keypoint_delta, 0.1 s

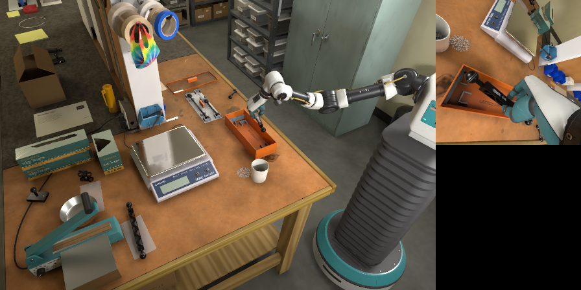R 196 955 1208, 21 95 25, -95 25 -17, 0, tips 16 37 123, 16 56 124, 7 45 63, -10 43 56, -22 41 50. Base. Camera 1120, 0 69 72, 100 0 0

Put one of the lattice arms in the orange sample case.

R503523512488501509489500504t501507498i501493498m500499500r500500500l500500500
